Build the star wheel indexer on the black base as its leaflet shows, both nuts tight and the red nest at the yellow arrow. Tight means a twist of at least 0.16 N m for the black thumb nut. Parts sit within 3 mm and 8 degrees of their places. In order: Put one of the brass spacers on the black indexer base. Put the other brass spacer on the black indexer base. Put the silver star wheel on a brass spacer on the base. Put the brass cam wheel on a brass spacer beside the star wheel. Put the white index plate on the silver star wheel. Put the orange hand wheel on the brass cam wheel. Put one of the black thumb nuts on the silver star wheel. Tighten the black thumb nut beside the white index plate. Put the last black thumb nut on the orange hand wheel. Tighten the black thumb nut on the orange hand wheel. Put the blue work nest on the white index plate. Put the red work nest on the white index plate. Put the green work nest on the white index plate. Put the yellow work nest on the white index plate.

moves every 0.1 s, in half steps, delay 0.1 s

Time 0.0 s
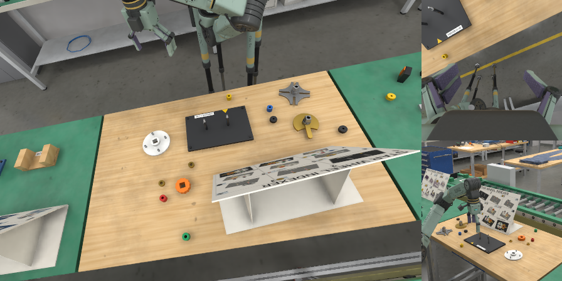C560 R437608405500600500405500530120e516590411

hold
R500496500
R500484500e500484500
R500468500e500466500
R500454500e500454500
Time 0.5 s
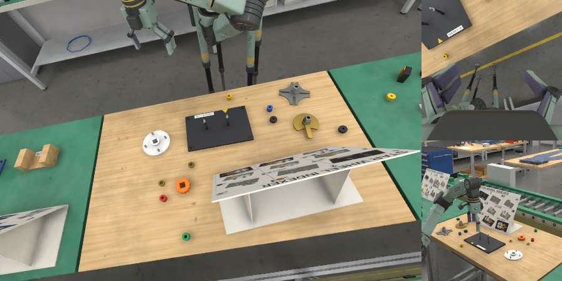C560 R437605405500600500405500530120e516589411

R500446500e497452502
R500450500e497454502
R500456500e500458500
R500460500e502460499
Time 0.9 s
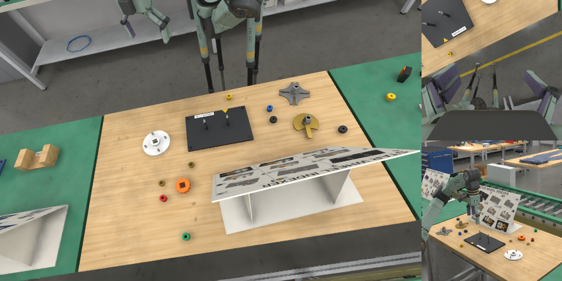C560 R437595405500600500405500530120e515579412

R500456500e500458500
R500458500e500458500
R500458500e500458500
R500464500e502460499
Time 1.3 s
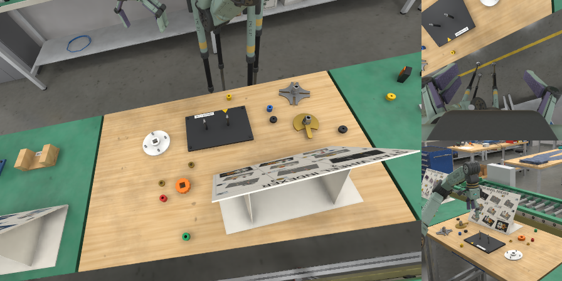C560 R437587405500600500405500530120e515571412

R500472500e505464496
hold
hold
hold
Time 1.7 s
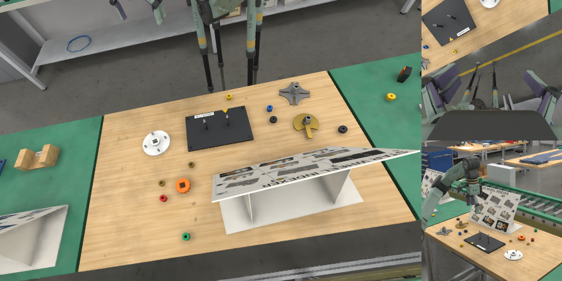C560 R437582405500600500405500530120e516564411

hold
hold
B500500501
B503500508
B509501521
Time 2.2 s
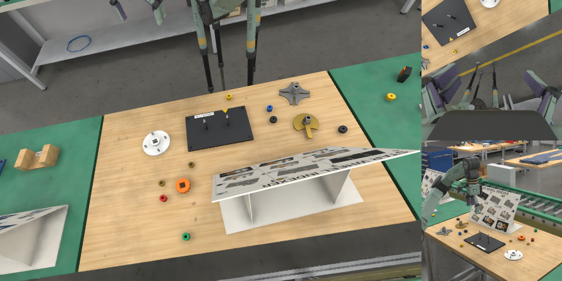C560 R437581405500600500405500530120e516564411

B516502537
B522503552
B527503562
B529503568
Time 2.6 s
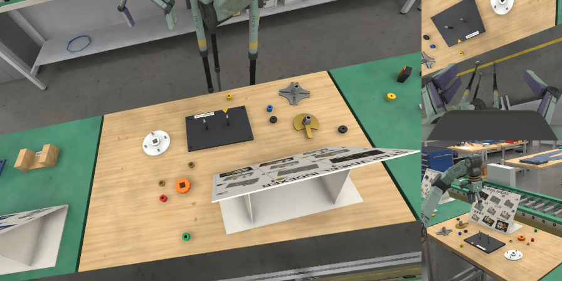C560 R448581393500600500402500521120e526564407

B530503570
B529504569
B527504563
B523503554
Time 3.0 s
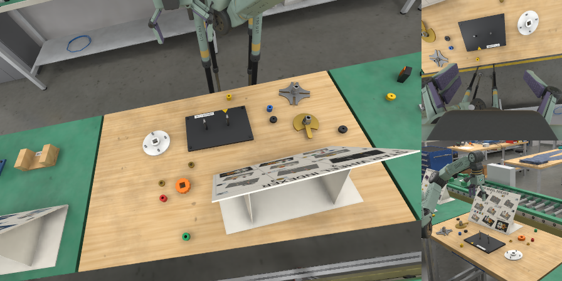C560 R475581372500600500400500501120e549564402

B518502543
B511501527
B505500512
hold
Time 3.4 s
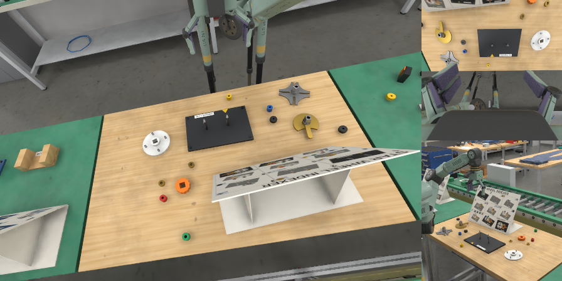C560 R495582362500600500401500488120e564564401

hold
hold
hold
hold
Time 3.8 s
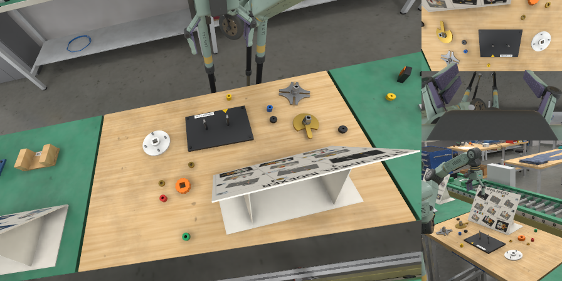C560 R495581362500600500401500488120e564564401

hold
R488518487500500500460
R474540472500500500460
R460564455500500500460
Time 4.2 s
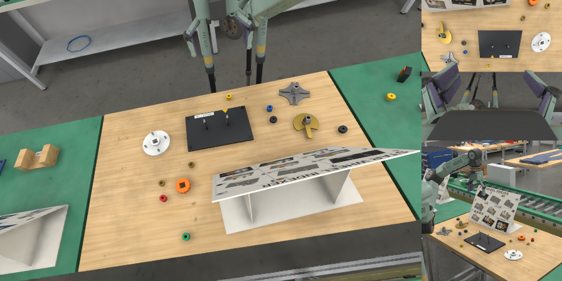C560 R494584361500600500401500487119e564564400

R450580445500500500460
R442588438500500500460
R441590437500500500460
R444588437498500501460e462528451
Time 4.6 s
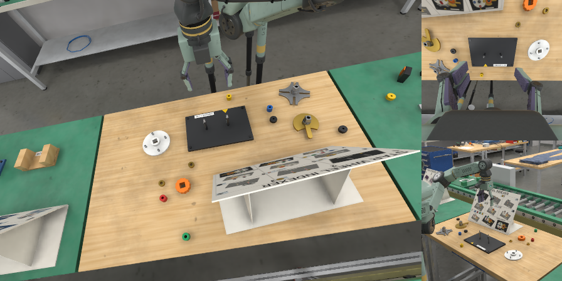C560 R485598351501600501401501488092e558569391

R444588437497500502462e461530454
R442588438
R442590438
R444590437
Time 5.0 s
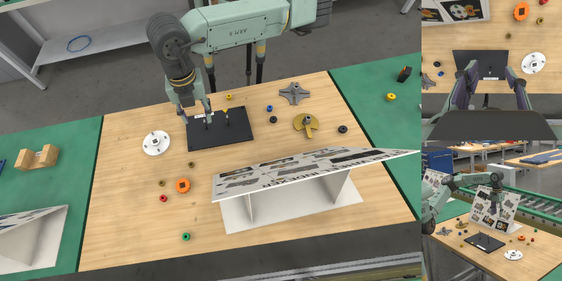C560 R471619336500600501401500488050e550576380

R446590440
R450594445
R457596452
R471582467
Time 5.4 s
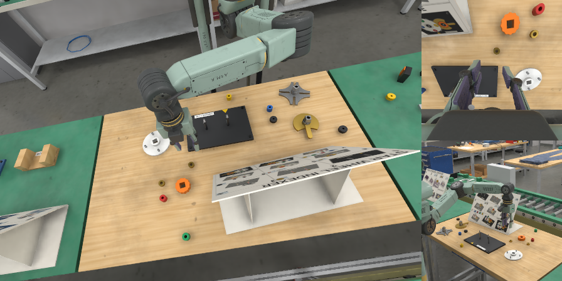C560 R460639324500600501401500488044e539586370

R485558483
R495530494
R499510498
hold
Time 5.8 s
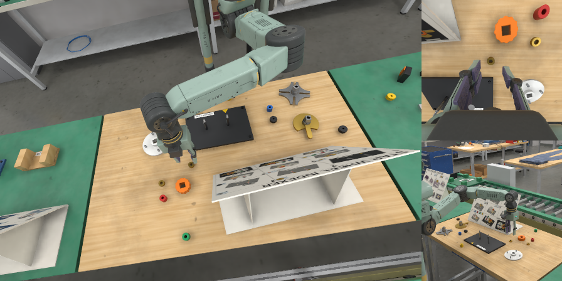C560 R458649321500600500401500488044e535592366

hold
R503520500
R504540502
R504556502
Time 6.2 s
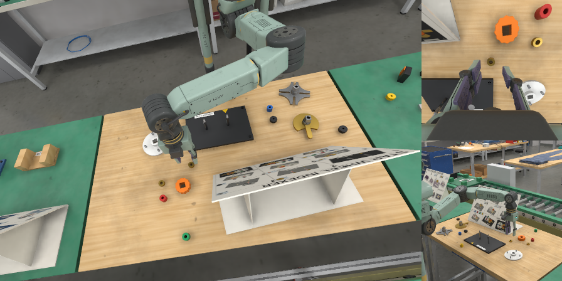C560 R458652321500600500401500487044e536593366

R501556502
R500546500
R498532501
R501516502
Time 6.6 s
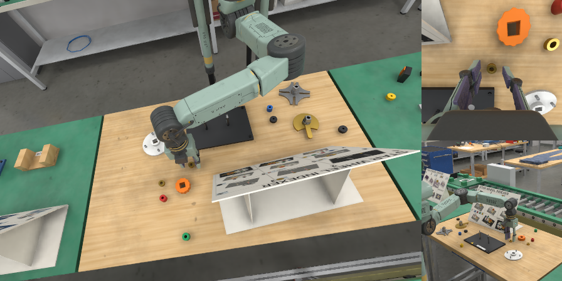C560 R458662321500600500401500488044e537598365

hold
R500500500
hold
hold
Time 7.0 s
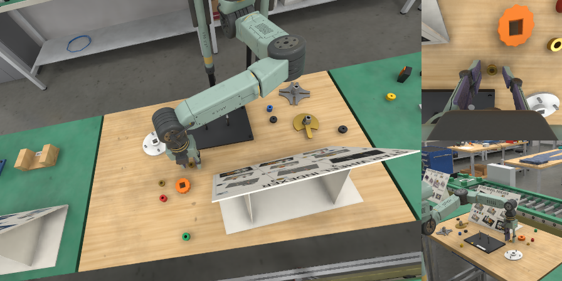C560 R458664321500600500401500488044e537599365

hold
R500500500500500500460
R500500500500500500460
R500500500500500500460
R500500500500500500463
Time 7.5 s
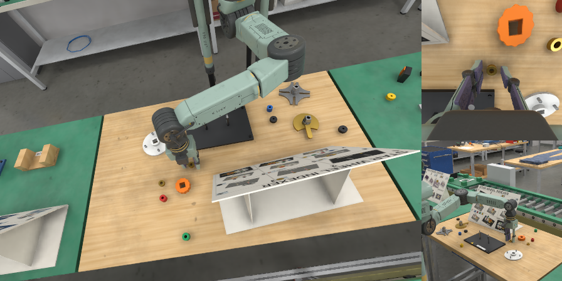C560 R458664321500600500401500488037e537599365

hold
hold
hold
hold
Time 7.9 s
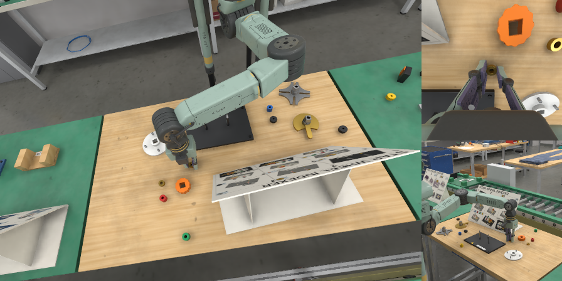C560 R458664321500600500401500488020e537599365

hold
hold
R500484500
R500454500502500499500
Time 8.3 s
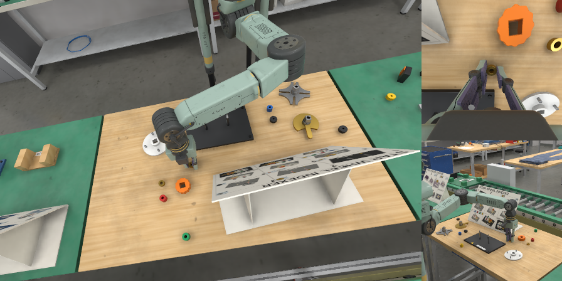C560 R458664321500600500401500488020e537599365

R505422511
R512400531
R524404559
R535430591500502500500e557450540
